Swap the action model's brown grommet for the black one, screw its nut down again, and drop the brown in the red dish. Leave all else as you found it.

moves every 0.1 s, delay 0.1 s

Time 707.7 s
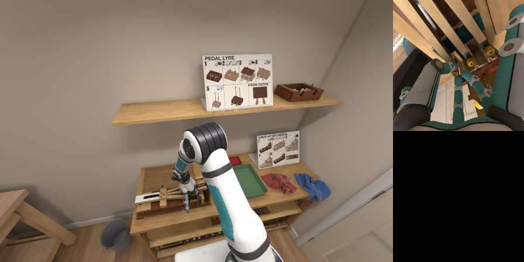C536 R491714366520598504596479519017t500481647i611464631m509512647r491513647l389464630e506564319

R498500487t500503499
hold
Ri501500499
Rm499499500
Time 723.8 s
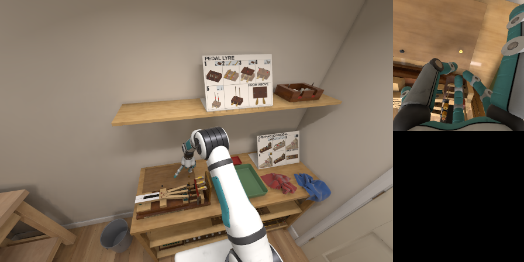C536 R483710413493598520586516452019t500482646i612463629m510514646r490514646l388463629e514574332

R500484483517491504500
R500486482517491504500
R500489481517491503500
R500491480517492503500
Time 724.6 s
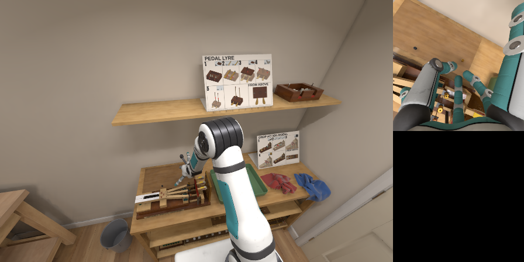C536 R481700398474575560592539491020t500482646i613463629m511514646r489515647l387463629e515560319

R500495466509488496500
R500496466501487492500
R501496470494489489500
R502497476489491488500
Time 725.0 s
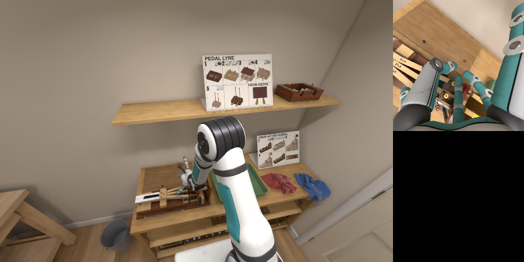C536 R481698384469572562594531510020t500482646i613463629m511514646r489515647l387463629e515555313

R502498481487492488500
R503499484486492488500
R504499485486492488500
R506499487486492488500
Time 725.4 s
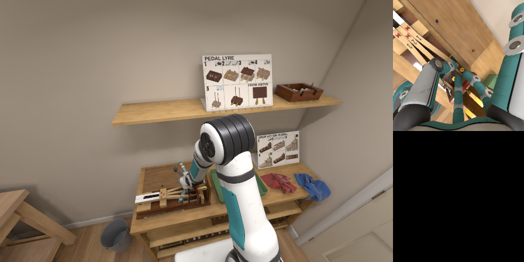C536 R482698376477587544597517518020t500482646i613463629m511514646r489515647l387463629e517551308

R507501488486491489500
R507502490486491489500
R507503491486491490500
R507505492486491490500
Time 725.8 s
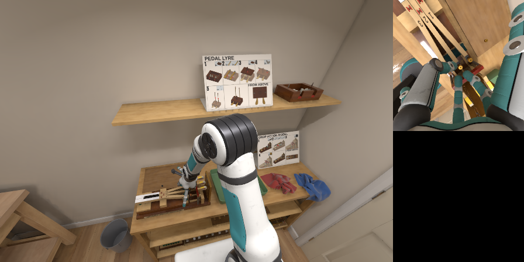C536 R484699371488597523596505529020t500482646i613463629m511514646r489515647l387463629e517552309

R508510492486492491500
R510517492487492492500
R510524493490494495500
R508529495
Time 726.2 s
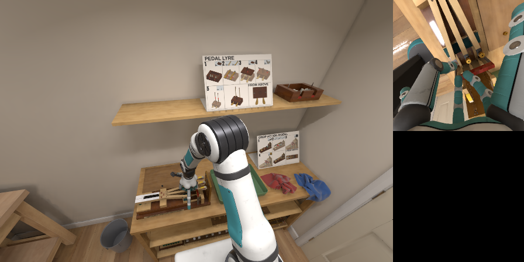C536 R488705367499600503592500540020t500482646i613463629m511514646r489515647l387463629e514558316

R505527497
R503521498500500500500
R502513499
hold
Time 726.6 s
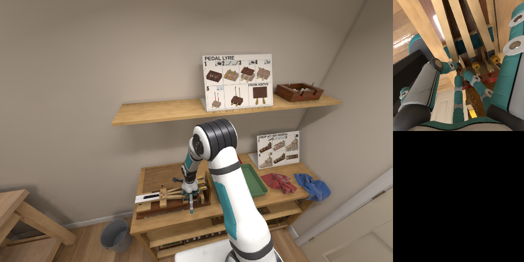C536 R490716366500600500591500541020t500482646i613463629m511514646r489515647l387463629e511564322

R501500499
hold
Rr501500500
Rt500503500m498498500r503497500
Rt500504500m497497500r503496500
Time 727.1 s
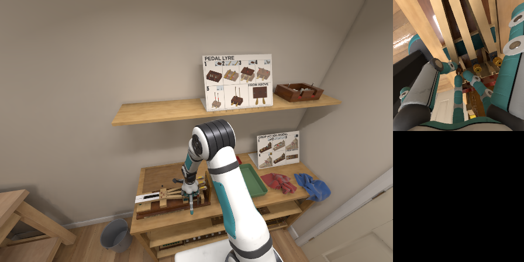C536 R490716366500600500591500541018t500483646i613463629m510514646r490514647l387463629e511564322

Rt500504500m497496500r503496500
Rt500504500m497496500r503495500
Rt500504501m497496500r503495500
Rt500501500m500499499r501499499
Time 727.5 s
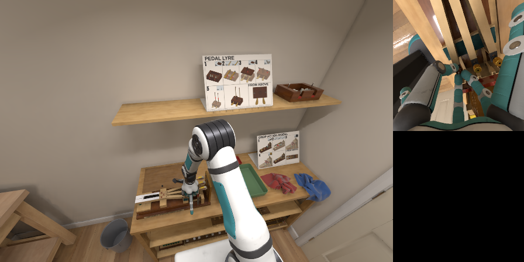C536 R490716366500600500591500541009t500488647i613463629m508511647r493510648l387463629e511564322

Rt500502498i499501501m498497497r503497497l501501501
Rt500504496i497501503m496495496r504495495l504502504
Ri495502505r504495497l506502505
Rt500505498i494502505l506502505
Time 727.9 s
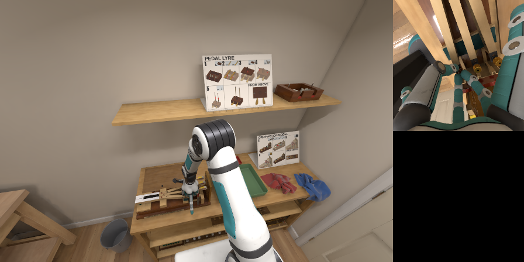C536 R490716366500600500591500541008t500488646i610464631m507510646r493509647l391465632e511564322

Ri494502505m497496498l506502505
Ri494502505l506502505
R501499499i494502504l506502505
R501497499i494502504l503501502
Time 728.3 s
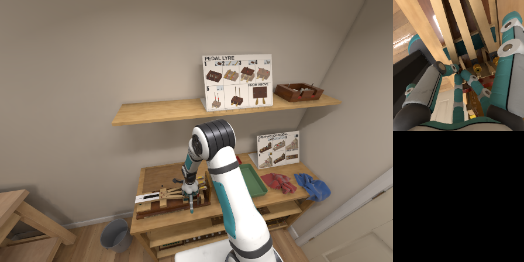C536 R490716366500600500591500541008t500488646i603467637m508510647r493509647l398467638e511564322

R501495499i494502504
R501492499i494502504l499499499
R501490499i494502503
R501488500
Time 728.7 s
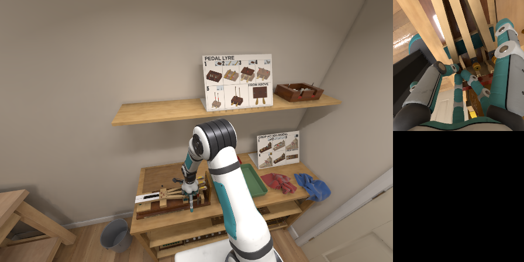C536 R490713366500600500591500541008t500488646i595469642m508510647r493509647l401468641e512562320

R501488500
R501489499
R502492499
hold
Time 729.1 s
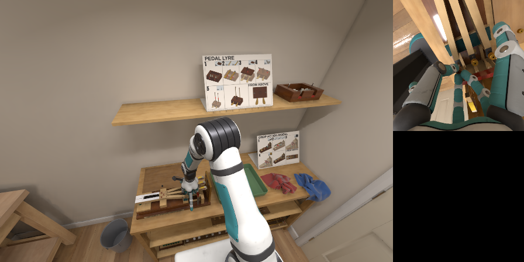C536 R490709366500600500591500541008t500488646i593470643m508510647r493509647l401467640e513560318

hold
R500497500
R500483501
R499468503501499500500
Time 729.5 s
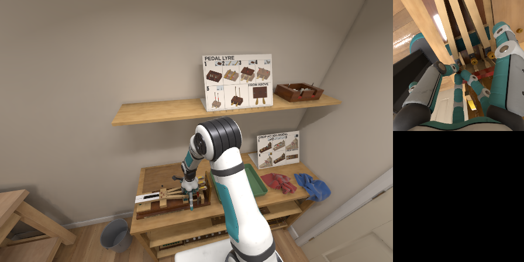C536 R489707366500600500591500541008t500488646i593470643m508510647r493509647l401467640e514558316

R497462507505496502500
R494465511509493504500
R493475511512491506500
R493484510514490506500
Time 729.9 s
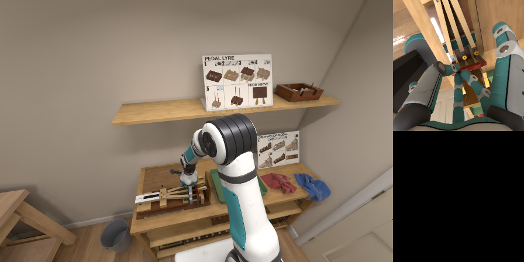C536 R486693371494599512587499549008t500488646i593470643m508510647r493509647l401467640e519551307

R493489510516490505500
R492491510516490505500
R491493510516490505500
R491495511516490504500
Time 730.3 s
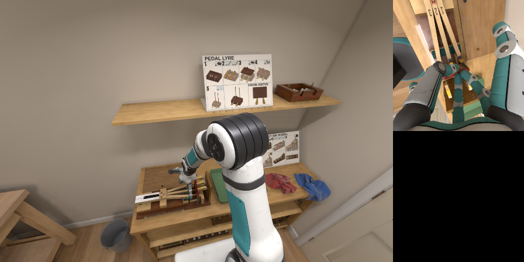C536 R482689376484593532579493561008t500488646i593470643m508510647r493509647l401467640e520548303

R490496511516490504500
R489497510517490504500
R488498510517490503500
R487499511517491503500
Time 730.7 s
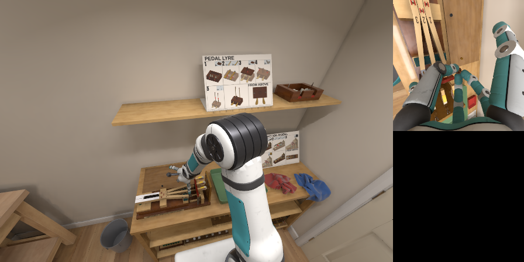C536 R477688382473582551570481569008t500488646i593470643m508510647r493509647l401467640e519549304

R485500511517490502500
R483502512516490501500
R479505515513488497500
R476507518509487493500
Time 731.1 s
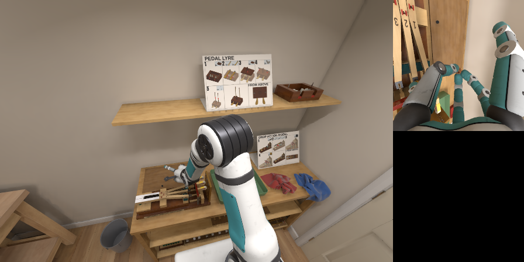C536 R468689388464569562559465573008t500488646i593470643m508510647r493509647l401467640e514554310

R477508517502487490500
R480509514496489487500
R485509512492490486500
R487510510490490487500
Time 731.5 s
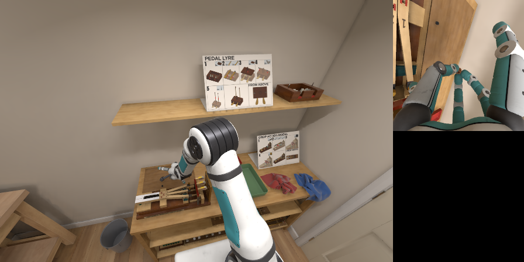C536 R459693394467577554538458583008t500488646i593470643m508510647r493509647l401467640e509558314

R489511511489491487500
R490512511489491487500t500505497r504497497
R491514510489491487500
R492516509489490488500
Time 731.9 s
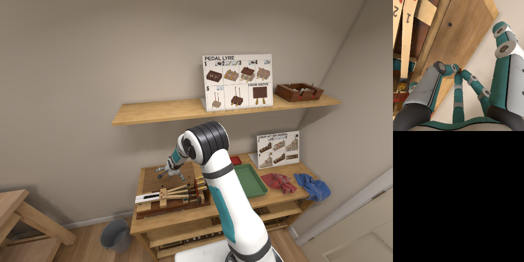C536 R455700399477590536518467593008t500488646i593470643m508510647r494509647l401467640e505565320

R494519509489490489500
R496521509488490489500
R496523508488490489500
R497527508488489490500
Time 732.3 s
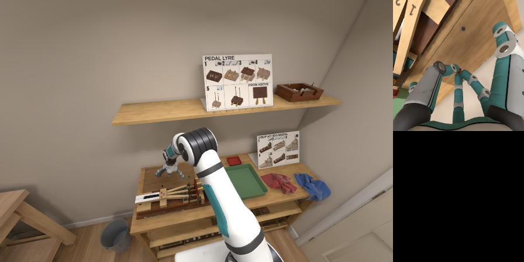C536 R452709402489598517499483598008t500488646i593470643m508510647r494509647l400467640e499578328

R497535508488490491500
R498542508489491492500
R499545506493494495500
R500545503497497498500
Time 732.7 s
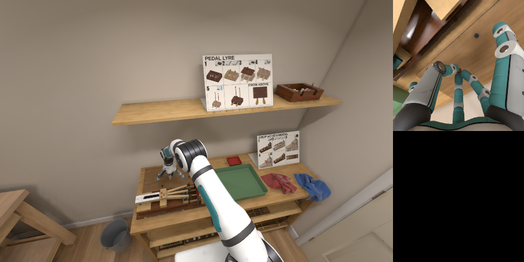C536 R451727405500600501485499599008t500488646i593470643m508510647r494509647l400467640e494599337

R501540501
R501533500
R501524500
R501517500
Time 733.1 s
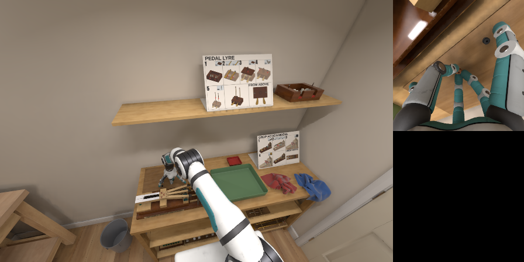C536 R451742405500600500484500599008t500488646i593470643m508510647r494509647l400467640e493612340

R501509500
hold
hold
Rt500504498m497498498r502498499l498500499
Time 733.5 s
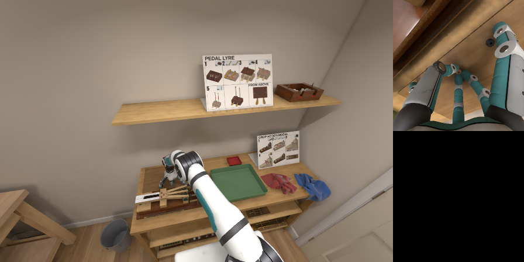C536 R451744406500600501484500599008t500488646i593470643m508510646r494509646l400467640e492614340

Rt500501499m499499499r501499499l499500500
Rt500499500m501500500r500501500
Rm501501500
Rt500499500r499501500
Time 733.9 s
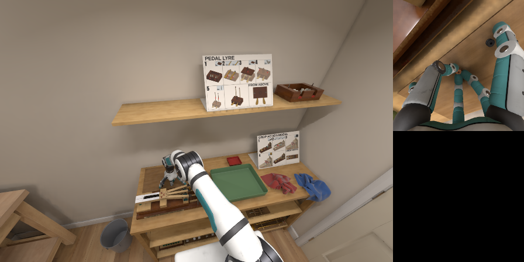C536 R451744406500600501484499599009t500487646i593470643m508510646r493509646l401468640e492614340

Rt500499500m501501500r499501500
Rt500497500m502503500r498503500
Rt500496500m502504500r497504500l499499499
Rt500495500m502504500r497504500
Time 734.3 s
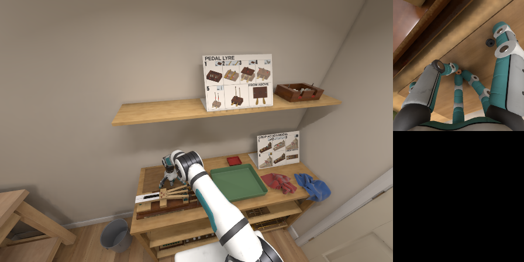C536 R451744406500600500484500599014t500485646i593470643m510512646r492511646l401468641e492614340

Rm502503501
R501497499r500501501
R501487499t500498501i520494486r499501501l488497491
R498478498t500501499i519494487m499499499r500499499l485496488
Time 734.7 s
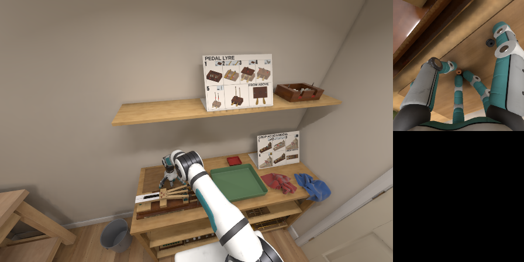C536 R451743406500600500484500599021t500481646i598468640m511515647r490514647l400467640e493613340

R486479492t500505498i509497494m497496498r502496498l490497492
R474487487t500500501i505498496m500501500r500501500l493498493
R469495485t500501500i502499499m499499500r501499500l496499497
R471499487t500502499i496501504m498498499r502498499l501500500
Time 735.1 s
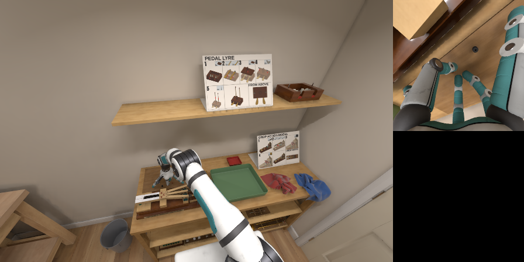C536 R442737402500600501484499599017t500483646i612464630m510514646r491513646l390465632e488610337

R478500489t500500501i501500499m500501501r499501501l496499496
R484500491r498502501l497499497
R491499494i504499496
Ri504499496
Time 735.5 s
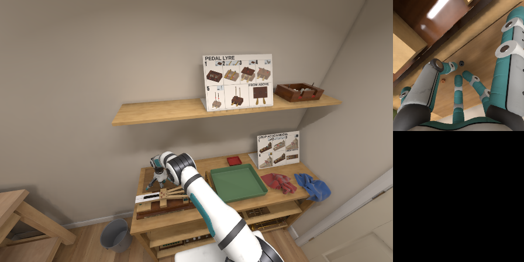C536 R434737398500600500484500599018t500483647i610464632m510514647r490513646l388464630e485612334

Rm501500500
Ri502499498
R501500500i502499498
R499507501
R497514501499500500500i504499496
